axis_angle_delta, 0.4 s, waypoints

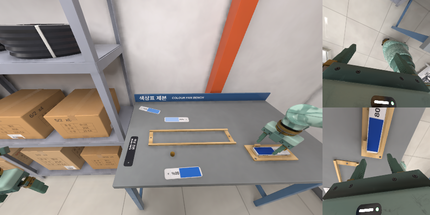R 321 -586 96, 0 -1 -100, -98 -22 0, 60. L 328 418 127, 0 0 -100, 0 -100 0, 110. Base. Head -11 39. Camera 139 -17 576, 76 -15 -63, -20 -98 0

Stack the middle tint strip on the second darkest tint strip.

right position: 0.2 7.6 0.1; rotation: 0.01 0.01 1.00 29.2
left position: 0.0 0.0 0.0
base: 0.0 0.0 0.0
